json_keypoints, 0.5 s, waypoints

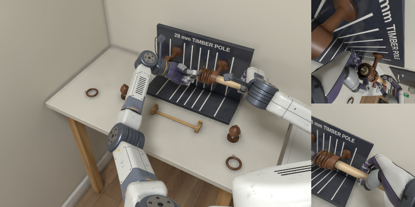R 678 138 186, 38 28 -88, 92 -9 37, 22, tips 14 28 124, 20 65 125, 4 65 125, -12 64 122, -28 63 109. L 698 291 174, -4 -100 1, -71 3 70, 32, tips 16 -15 108, 16 -78 108, 6 -45 63, -10 -43 57, -22 -42 51. Base. Camera -138 130 866, 65 28 -71, 38 -93 -2
{"right": {"points": [632.4, 104.2, 291.1, 658.9, 140.1, 177.7, 697.6, 136.4, 193.3], "thumb": [14.3, 27.9, 124.3], "index": [20.1, 64.8, 125.0], "middle": [4.1, 64.7, 124.9], "ring": [-12.0, 63.6, 121.7], "little": [-27.6, 63.4, 109.1]}, "left": {"points": [703.2, 411.1, 173.4, 680.1, 292.1, 192.5, 716.8, 290.4, 156.1], "thumb": [15.7, -15.0, 108.4], "index": [16.0, -78.3, 108.3], "middle": [6.3, -45.1, 63.1], "ring": [-9.7, -42.6, 56.6], "little": [-21.6, -42.1, 51.2]}, "base": [0.0, 0.0, 0.000]}

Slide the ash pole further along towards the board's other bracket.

{"right": {"points": [632.4, 103.2, 291.0, 666.0, 139.3, 180.8, 690.5, 136.9, 190.8], "thumb": [15.5, 56.1, 114.2], "index": [19.9, 51.6, 120.7], "middle": [4.6, 56.7, 121.6], "ring": [-12.0, 59.2, 119.6], "little": [-26.9, 61.1, 108.4]}, "left": {"points": [703.5, 421.5, 174.7, 676.4, 302.6, 197.6, 721.0, 300.5, 153.5], "thumb": [15.1, -7.5, 118.9], "index": [14.7, -86.5, 120.1], "middle": [6.3, -44.1, 69.2], "ring": [-9.7, -41.6, 60.6], "little": [-20.6, -40.2, 56.2]}}
